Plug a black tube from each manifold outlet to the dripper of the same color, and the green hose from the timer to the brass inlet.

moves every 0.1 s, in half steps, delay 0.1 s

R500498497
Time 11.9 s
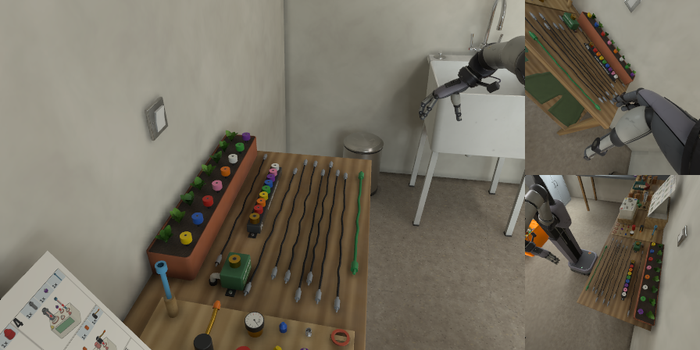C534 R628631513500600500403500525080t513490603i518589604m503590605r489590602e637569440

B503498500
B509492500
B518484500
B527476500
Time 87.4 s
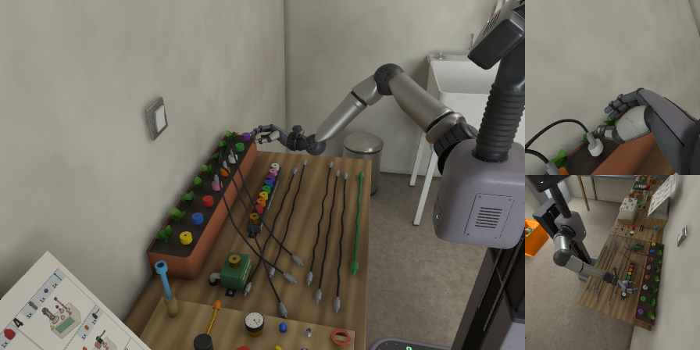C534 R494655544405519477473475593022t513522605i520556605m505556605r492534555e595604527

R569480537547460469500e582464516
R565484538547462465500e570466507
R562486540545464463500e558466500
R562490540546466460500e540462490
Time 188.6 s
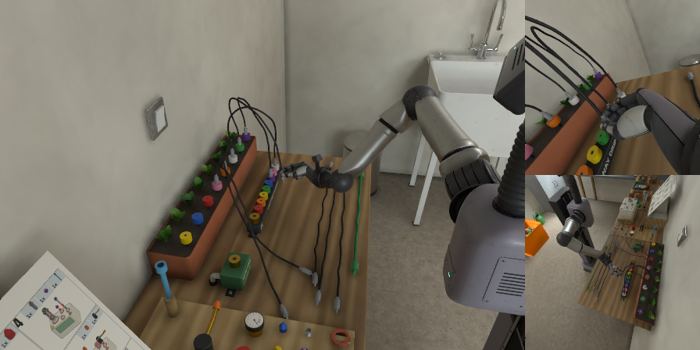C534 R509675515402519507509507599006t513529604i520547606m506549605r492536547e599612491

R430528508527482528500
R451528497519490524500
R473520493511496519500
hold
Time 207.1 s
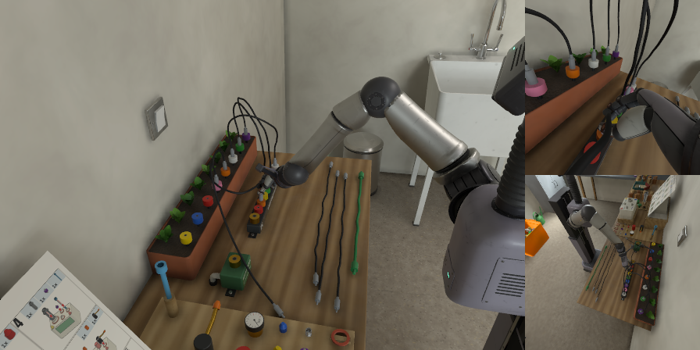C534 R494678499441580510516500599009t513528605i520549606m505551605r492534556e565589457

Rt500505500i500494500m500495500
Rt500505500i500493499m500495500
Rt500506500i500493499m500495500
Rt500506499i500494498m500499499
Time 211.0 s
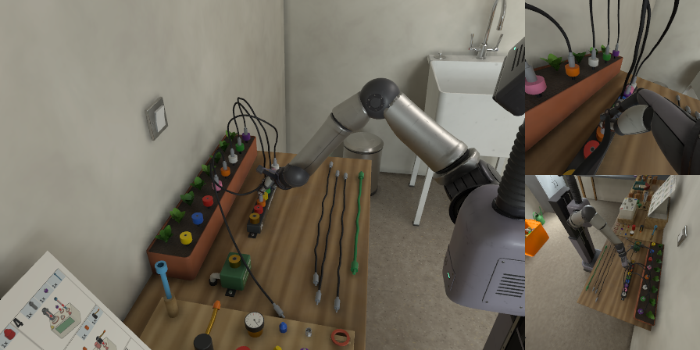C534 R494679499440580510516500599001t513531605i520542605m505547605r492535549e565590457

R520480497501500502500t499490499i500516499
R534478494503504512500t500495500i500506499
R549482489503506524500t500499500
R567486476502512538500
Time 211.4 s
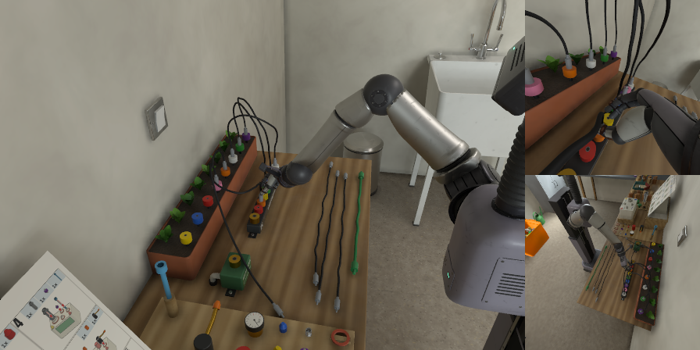C534 R498677498438578511518500598023t513522604i520558605m505556605r492534555e569587459

R574486457499518545500i500499500
R563486419493526539500
R544486384486534523500
R522490363482536504500
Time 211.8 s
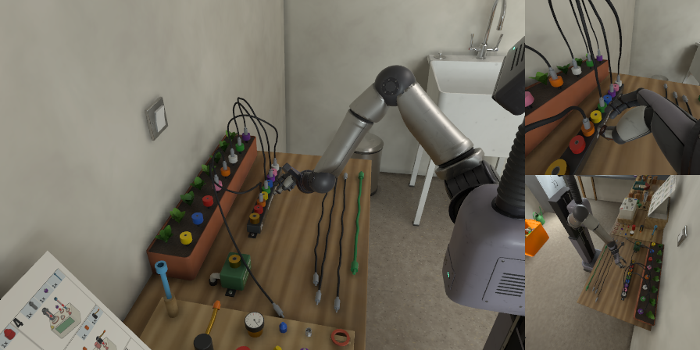C534 R509674491424562518528506596021t513522604i520556605m505556605r492534555e574584462

R507494353479536489500
R496498350478536479500
R493500350476534472500
R489500347474532469500
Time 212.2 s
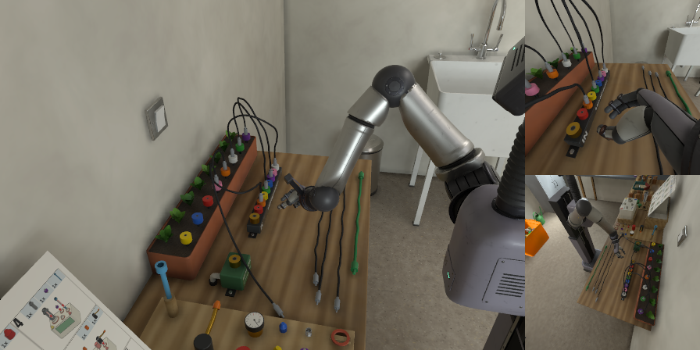C534 R510673468432568526548515587021t513522604i520556605m505556605r492534555e568582451

R489500347474530469500
R489500347475528466500
R488502350475526466500
R488506350475524463500
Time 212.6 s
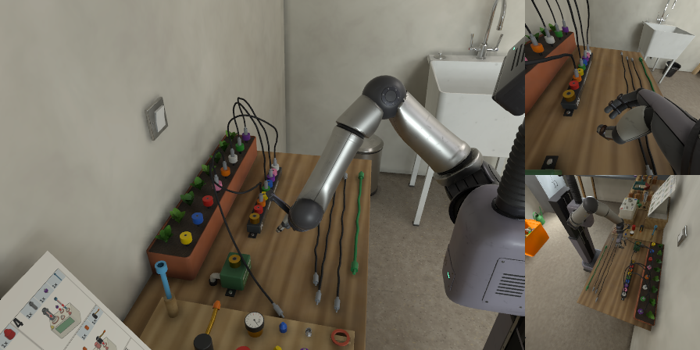C534 R508674443450582526565516575021t513522604i520556605m505556605r492534555e559586441

R488512353475524463500
R490520356477522462500
R488530362477520462500
R491540377481518465500
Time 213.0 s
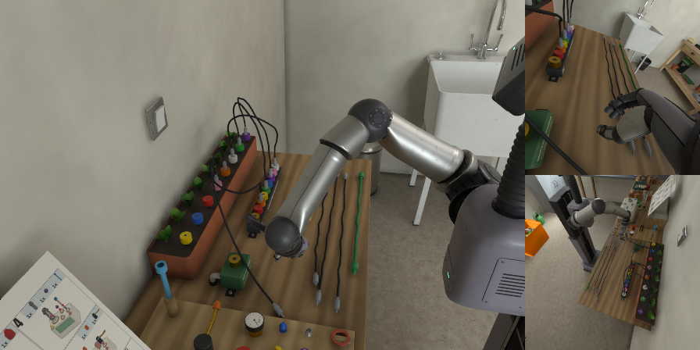C534 R507676419472594520577510563021t513522604i520556605m505556605r492534555e550597430

R492546395483514468500
R495540419485510476500
R497532441490508483500
R498518466
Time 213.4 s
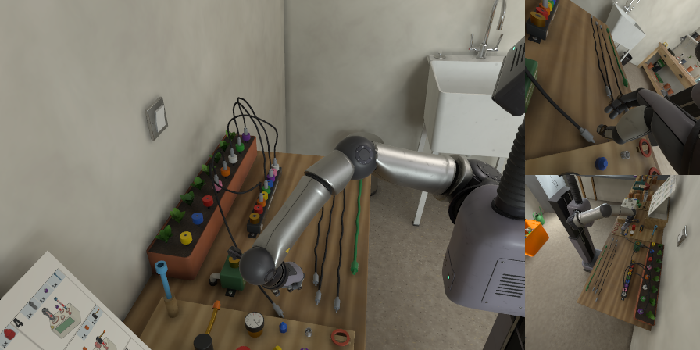C534 R506683402490599512583501556021t513522604i520556605m505556605r492534555e544611421

R500508484
hold
hold
hold
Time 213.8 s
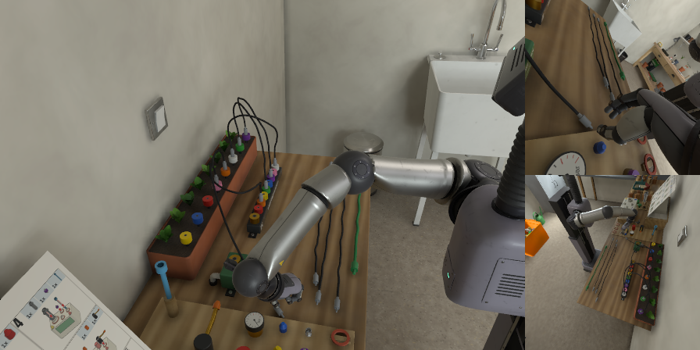C534 R505685399493599511584500555021t513522604i520556605m505556605r492534555e544613419

hold
hold
R500500500
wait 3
R497508507497498499500
R492516514496498498500
R485530525495496496500
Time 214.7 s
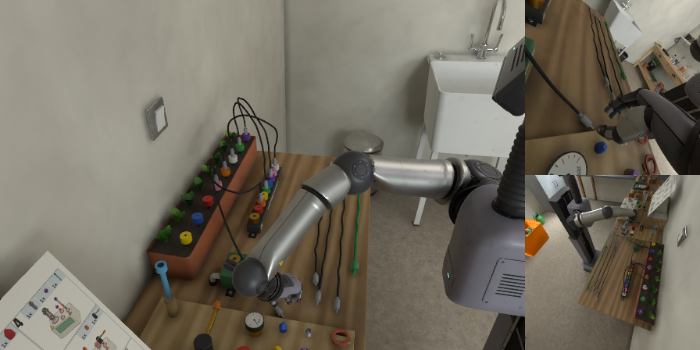C534 R505686400493599510583500555021t513522604i520556605m505556605r492534555e543614420

R483538529494496494500
R483544527
R490542518496498498500
R494536509
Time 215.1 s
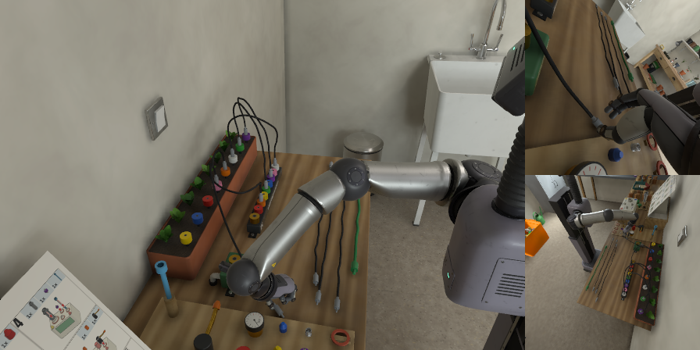C534 R502693404496600507582499557021t513522604i520556605m505556605r492534555e542620421

R498526504
hold
hold
R502502499
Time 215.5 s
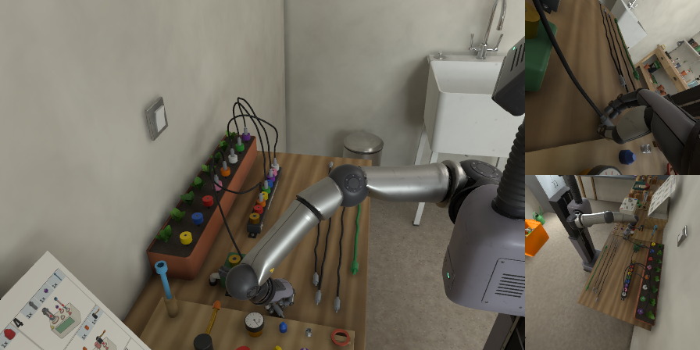C534 R502697405496600506582500557021t513522604i520556605m505556605r492534555e542622421

R502500499
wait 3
R499496498
hold
hold
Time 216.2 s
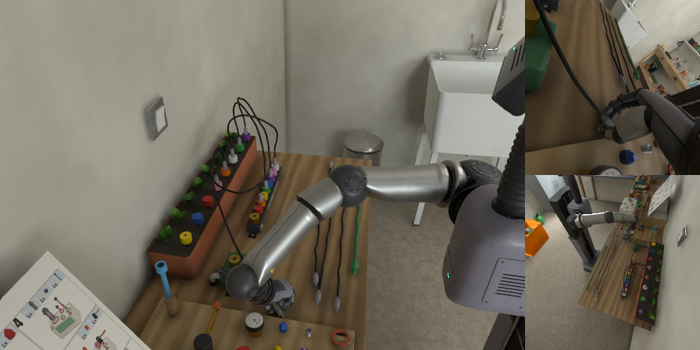C534 R502697405496600506582500557021t513522604i520556605m505556605r492534555e542622420

hold
R502498499t500504500i500496500m500495500
Rt500505500
Ri500495500m500495500
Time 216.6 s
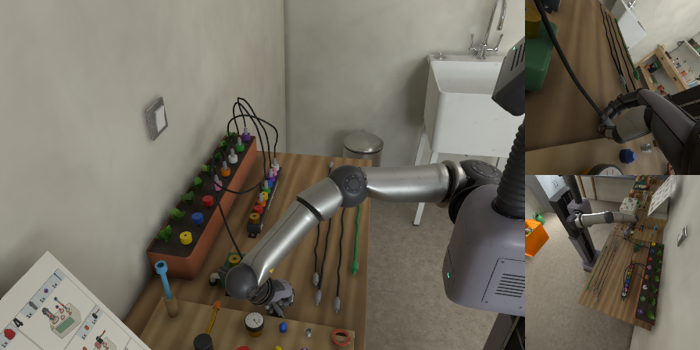C534 R501697404496600506582500557015t513525604i520553605m505553606r492534555e542622420

Rt500504500i500495500m500494500
Rt500504500i500495500m500495500
Rt500499500i500495500m500500499
Ri500495500
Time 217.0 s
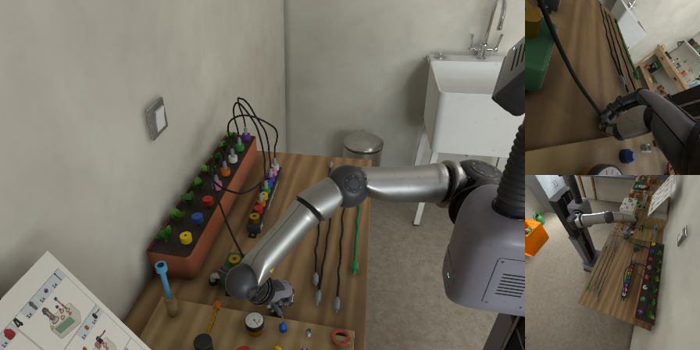C534 R501696404496600506582500557009t513527605i520548606m505549606r492534555e542622420

Rt500503499i500499500m500497499
Rt501512497i499498499m500494499r500500499
Rt501516496i498496498m500492498r500500497
Rt501516495i498494497m500492497
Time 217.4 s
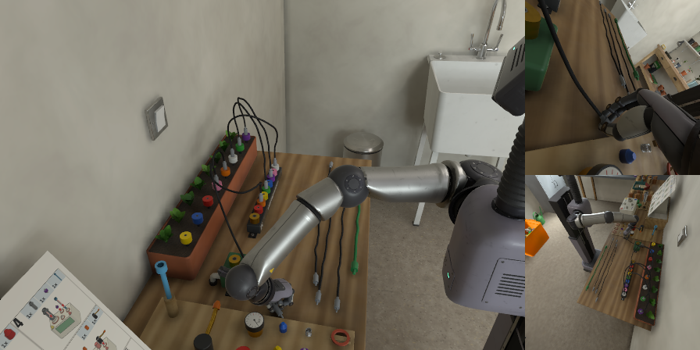C534 R501696404496600506582500557007t513529604i520548606m505549606r492534554e542622420

Rt501516495i498492497m499491496
Rt501516494r500500498
Rm499491496r500500498
R503496501t501517494r500500498
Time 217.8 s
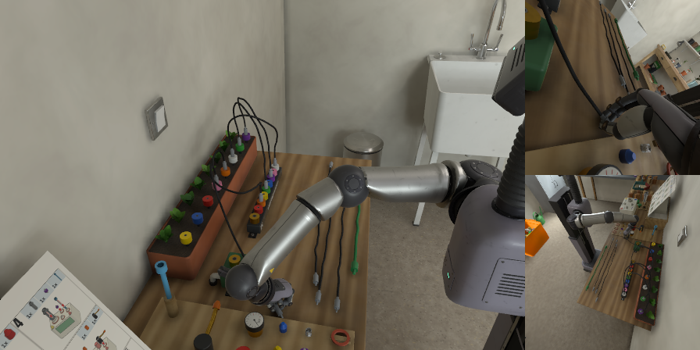C534 R501696404496600506582500557006t513529604i519548606m505548606r492534551e542622420

R503480510503500505500i499491497m500490496r500500498
R506458522508500509500m500490495r500500498
R510424543514498515500t501518493r500501498
R515396563520496521500
